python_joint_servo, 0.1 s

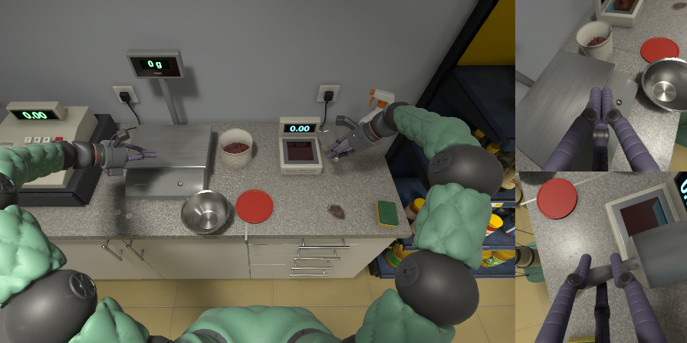R joints 19 38 14 64 19 64 48, 640 -261 1068, 10 58 -81, 96 16 23, 29. L joints 34 31 8 84 49 60 71, 606 338 1111, 45 -72 -53, -74 -63 22, 2. Torso joints 321. Camera 50 0 1783, 59 0 -81, -1 -100 0
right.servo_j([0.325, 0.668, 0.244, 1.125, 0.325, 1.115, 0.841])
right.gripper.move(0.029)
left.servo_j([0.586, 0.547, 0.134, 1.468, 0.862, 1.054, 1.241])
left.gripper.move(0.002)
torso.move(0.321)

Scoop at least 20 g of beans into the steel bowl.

right.servo_j([0.241, 0.620, 0.251, 1.177, 0.400, 1.107, 1.078])
right.gripper.move(0.000)
left.gripper.move(0.000)
